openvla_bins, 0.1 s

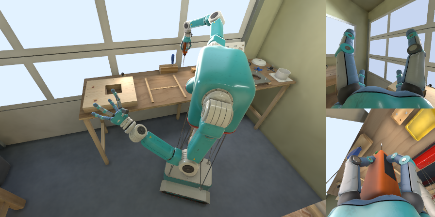R 213 -575 1498, -5 71 71, 18 70 -69, 35, tips 0 -24 122, 25 0 122, 0 25 122, -23 0 122. L -275 -26 714, -73 -68 -8, 68 -72 -17, 126, tips 0 73 123, 73 0 123, 0 -73 123, -73 0 123. Base. Camera 910, 3 -71 -70

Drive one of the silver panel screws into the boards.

125 128 127 128 128 127 40 128 128 128 128 128 128 128 128 128 128 128 128 128 128 128 128 128 128 255 128 128 128 128 128 128 128 128 128 128 128 128 128 128 128
